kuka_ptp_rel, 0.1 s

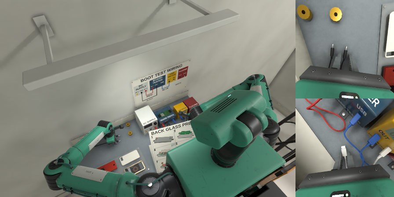R joints 73 51 -113 124 -129 56 30, 421 -175 15, 13 19 -97, 82 -57 0, 15. L joints 77 53 -107 95 -96 60 -63, 562 312 13, -2 -11 -99, -96 28 -1, 23. Torso joints 694. Base. Camera -43 288 1108, 59 -24 -77, -43 -90 -5

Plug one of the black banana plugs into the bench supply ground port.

R: GRIP(0.4)
L: PTP_REL {A1 0.04, A2 0.06, A3 0.02, A4 0.08, A5 0.03, A6 0.07, A7 0.01}
L: GRIP(0.1)
